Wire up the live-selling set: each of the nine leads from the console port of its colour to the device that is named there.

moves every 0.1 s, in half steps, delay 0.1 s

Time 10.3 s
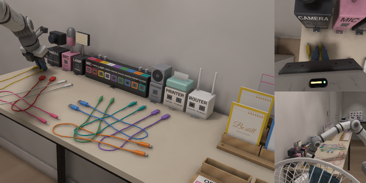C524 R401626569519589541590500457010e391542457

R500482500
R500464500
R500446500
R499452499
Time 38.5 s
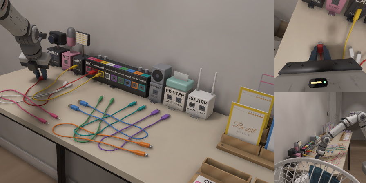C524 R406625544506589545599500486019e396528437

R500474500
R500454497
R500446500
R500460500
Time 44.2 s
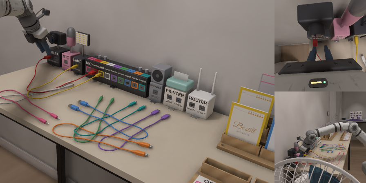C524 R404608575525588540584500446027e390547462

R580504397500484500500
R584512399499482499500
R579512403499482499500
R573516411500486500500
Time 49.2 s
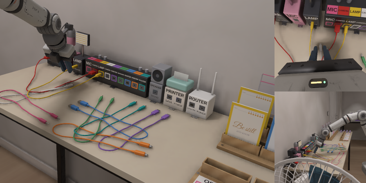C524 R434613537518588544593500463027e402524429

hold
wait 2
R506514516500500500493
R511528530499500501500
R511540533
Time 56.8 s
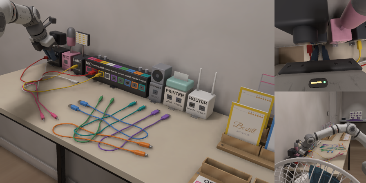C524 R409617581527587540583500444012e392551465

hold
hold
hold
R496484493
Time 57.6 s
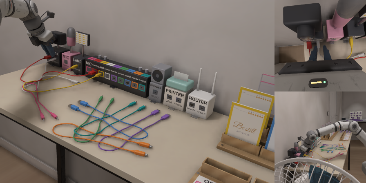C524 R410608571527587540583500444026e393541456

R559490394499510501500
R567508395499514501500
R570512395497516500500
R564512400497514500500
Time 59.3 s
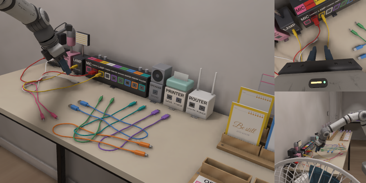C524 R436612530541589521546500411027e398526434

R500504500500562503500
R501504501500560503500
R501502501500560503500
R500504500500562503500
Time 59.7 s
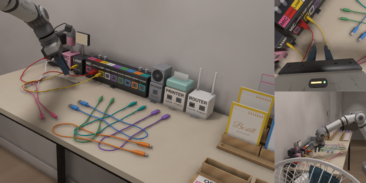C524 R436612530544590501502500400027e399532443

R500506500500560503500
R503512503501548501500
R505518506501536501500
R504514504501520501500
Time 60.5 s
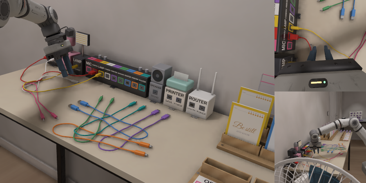C524 R437615531538591483458500409027e401539453

R503532503
R504540507
R508534515500498500500
R513520526
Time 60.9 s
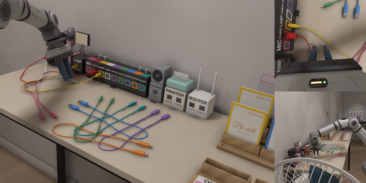C524 R437622533538591483459500409023e402541456

R516508534
R515500535501498501500
R512500529
R509498516
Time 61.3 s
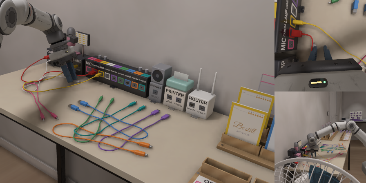C524 R440623540538591484460500408022e404547461

hold
R501498501500500500500
hold
hold
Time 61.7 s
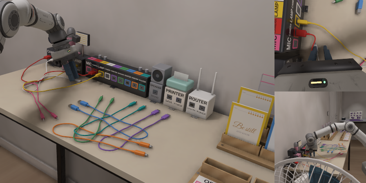C524 R441623541538591484460500408022e404548462

hold
R499496499
R500492500500500500513
R500494503500494500500
R501498507500488500500
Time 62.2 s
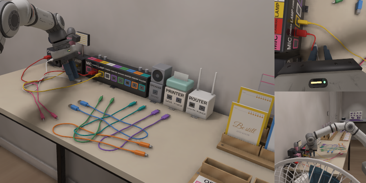C524 R441622541538591484461500408022e404547461

R501500510500484500500
R501498510500486500500
R500498506500490500500
hold
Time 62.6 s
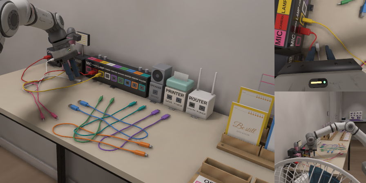C524 R441622543539591488470500405035e404547461

hold
hold
R503506500500498500500
R506514500500496497500
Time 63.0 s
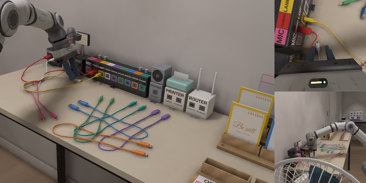C524 R441623543539591488472500404035e404547461

R507518499500494497500
R506514500499494499500
R504508499499496499500
hold
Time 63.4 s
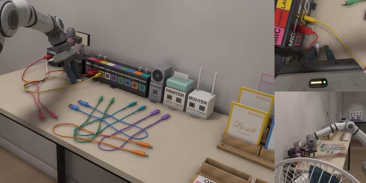C524 R442626543541590489475500403035e404547461

hold
hold
R500500500500500500465
hold
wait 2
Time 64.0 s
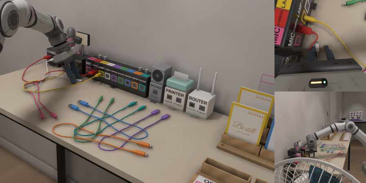C524 R442626543542590489475500403026e404547461

hold
hold
hold
hold
R496500496
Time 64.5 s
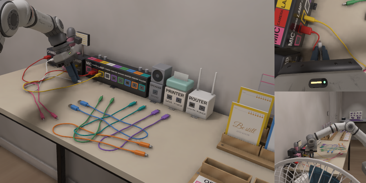C524 R442626543542590489475500403012e404547461

R488496487
R477490477
R468482470
R465468467
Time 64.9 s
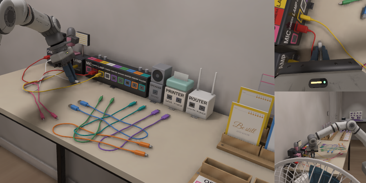C524 R438624539542590490475500403012e401543457

R471448470
R481450479
R491472490
hold
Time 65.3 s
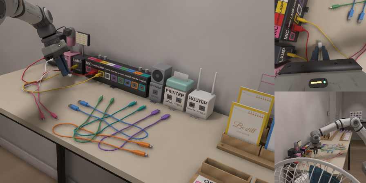C524 R434615534542590489475500403012e399537451

hold
R513470497500476500500
R525440492500454500500
R532430485500442500500
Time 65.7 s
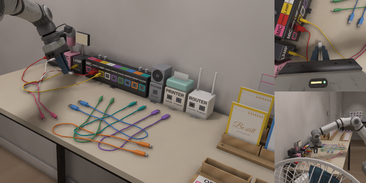C524 R436609533543590496492500400012e399534446

R535444485500438500500
R542458484500436497500
R547464480500436497500
R549478480500436500500
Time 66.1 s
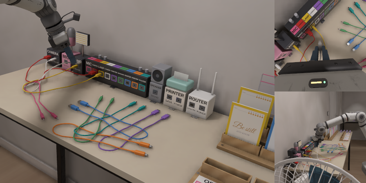C524 R443600530541590514532500405012e401527435

R555488481500436500500
R562502480500436500500
R565516483500438497500
R561546494500452497500
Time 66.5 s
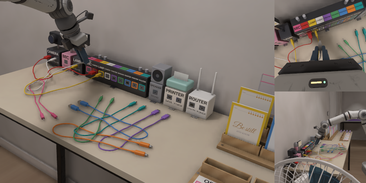C524 R457600526529590533575500433012e406523424

R553570509499470499500
R540578524
R529566530500496500500
R521542532
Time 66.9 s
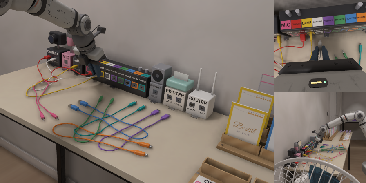C524 R466614530525590536583500444012e413527431

R518524529
R510508518
R504502504
hold
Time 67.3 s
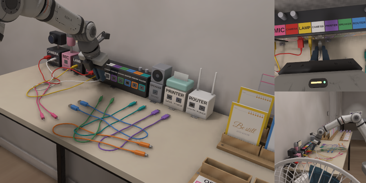C524 R469618534525590536583500444012e415530435

hold
hold
R501496504
R505496509
R506498510
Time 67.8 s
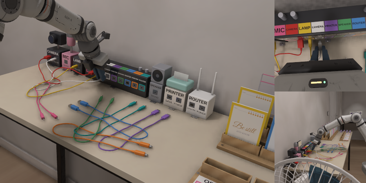C524 R469617534525590537583500444012e416530436

R507500507
R507498507
R506498510
R508498512
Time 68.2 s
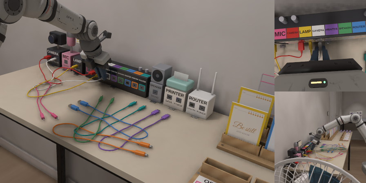C524 R470617536524590536583500444012e417531437

R510498515
R513498518
R514500519
R516500521
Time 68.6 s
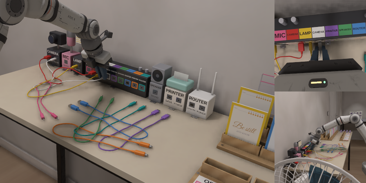C524 R471617537523591535583500444012e418533439

R514500519
hold
R512500516
R509500513
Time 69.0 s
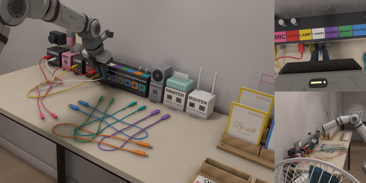C524 R471617537523591534583500444012e418533440

R507500507
R504500504
R500500500
hold
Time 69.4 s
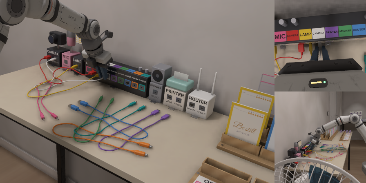C524 R471617537524590536583500444012e417532438

hold
hold
R500498500501500499510
R500498500501500499508
hold
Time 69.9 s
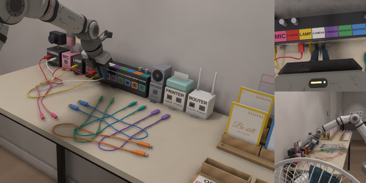C524 R471617537525590536583500444012e417532438

hold
R498492494
R490468482
R477446462500502500504
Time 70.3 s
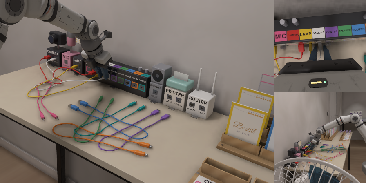C524 R471616536525590537583500444020e416530436

R461442435500512500500
R452458419500526500500
R451482415500544500500
R455498419500558500500
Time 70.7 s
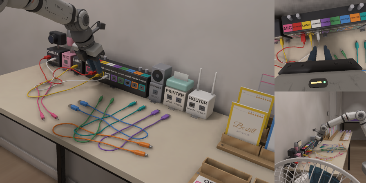C524 R462606522530589534575500434024e407522422

R460506428500562500500
R464506433500564500500
R465506437500564500500
R467504441500564500500
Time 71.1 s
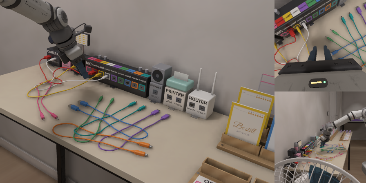C524 R454607507542589517538500408024e401519415

R468504443500562500500
R468506443499562499500
R467506439499564499500
R467506439500564500500
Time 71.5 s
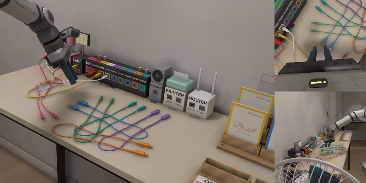C524 R447608494546589497493500400024e398519414

R464508436500564500500
R463512434500562500500
R461520433499558499500
R464530436500548500500
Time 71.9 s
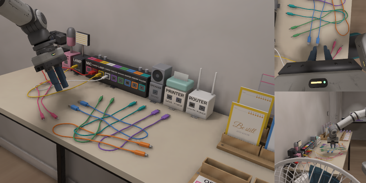C524 R440610481540589477450500414024e397518412

R472538450500534500500
R482534465499520501500
R491520484
hold
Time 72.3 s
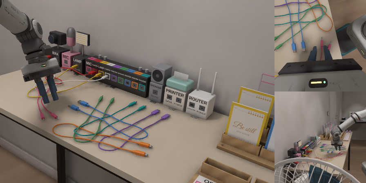C524 R434617471534588468432500427024e397518411

hold
hold
R510512491500504500497
R518524481503508500500
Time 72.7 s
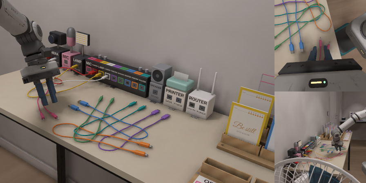C524 R434617471534588468432500427024e397518412

R518530481503510500500
R514530485501508501500
R507528493
R503522497
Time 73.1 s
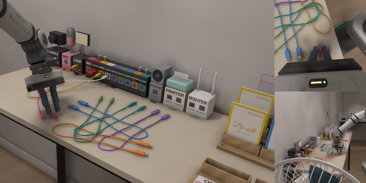C524 R438624467531589467427500431021e399519413

hold
hold
R500500500500500500479
hold
hold
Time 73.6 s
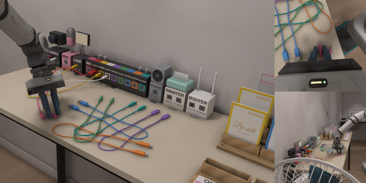C524 R438626467531589467427500431021e399519414

hold
hold
hold
hold
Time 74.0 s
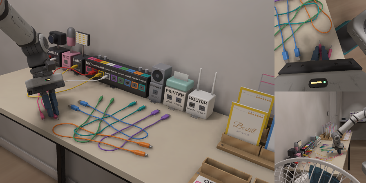C524 R438626467531589467427500431009e399519414

R500488500
R500474500
R500456500
R500446500
R501462499
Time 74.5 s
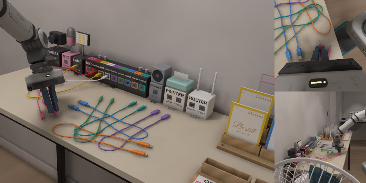C524 R438619467531589467427500431009e398518410

R501486499
R500498500
hold
hold
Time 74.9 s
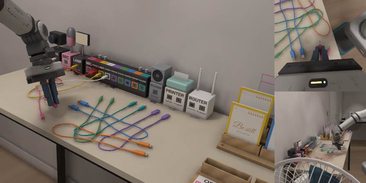C524 R438616467531589467427500431009e397517409

hold
R493466525500488500500
R484432551500472500500
R477414574500458500500
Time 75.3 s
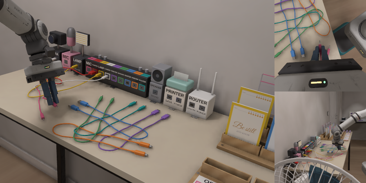C524 R437611470533589469432500427009e396517408

R475416586500446500500
R472430597499438499500
R468448603500436497500
R468472609500434500500
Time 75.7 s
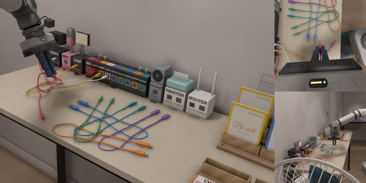C524 R431595489544589484466500406009e394518411

R470486607500434500500
R470496607501434499500
R470500607501432499500
R470502607501432499500
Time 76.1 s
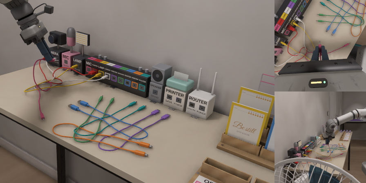C524 R424592512546588506514500401009e393520419

R469502610501432501500
R466502616501434501500
R466504621501436499500
R470522623501440499500
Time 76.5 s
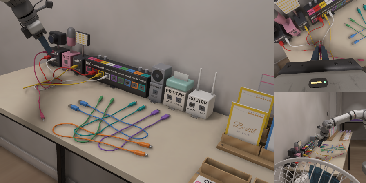C524 R418592533539589525554500416009e393523427

R478542616501448501500
R493570592501464501500
R505588563503478500500
R516588542
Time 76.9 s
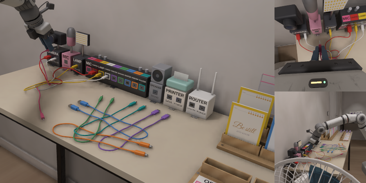C524 R414603558528588538582499442009e394533446

R522574531
R522552528
R518528527
R513510518
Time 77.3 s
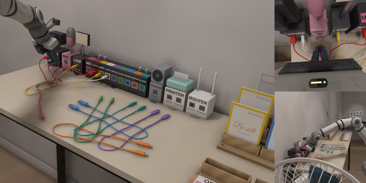C524 R418616565526588539583500444009e396539453

hold
R501500499
hold
hold
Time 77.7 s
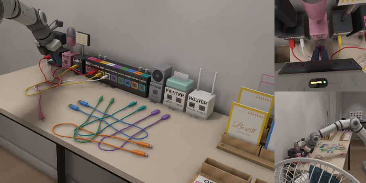C524 R419617566527588540583500444009e397539454

R503500503
R505500506
R508502509
R506500510
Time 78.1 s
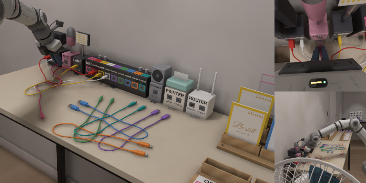C524 R420617567527588539583500444009e397540455

R506498510
R505500509
R507500507
R506500510
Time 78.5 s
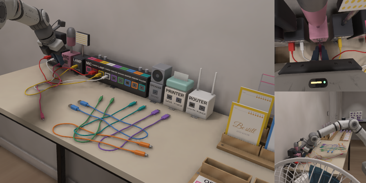C524 R421617569527588539583500444009e398542457

R508502512
R508502512
R508502512
R509502513
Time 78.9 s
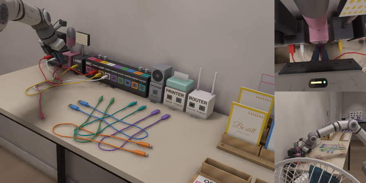C524 R422617571526588539583500444009e398544458

R510502515
R512502516
R512502516
hold
